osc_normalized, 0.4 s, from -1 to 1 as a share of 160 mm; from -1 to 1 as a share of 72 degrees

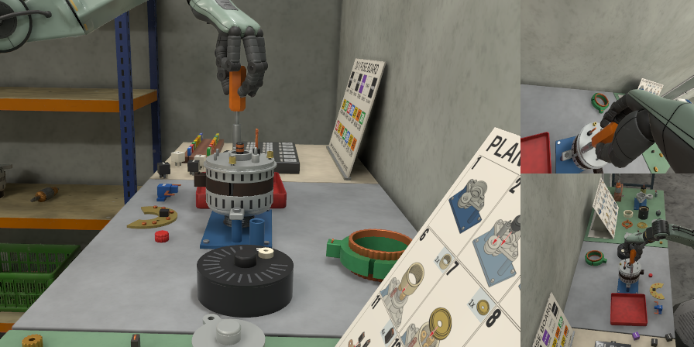R 621 -130 257, 1 1 -100, 30 -95 0, 30, tips 19 31 148, 31 80 150, 8 80 149, -13 49 80. Base. Camera 238 -950 323, 45 86 -25, 89 -46 2

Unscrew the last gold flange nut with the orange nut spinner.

[0.000, 0.000, 0.000, 0.000, -0.002, 0.063, 0.88, 0.001, 0.018, -0.004, 0.000, -0.019, 0.001, 0.000, -0.019, 0.000, 0.000, 0.000, 0.000, 0.000, 0.000, 0.000]
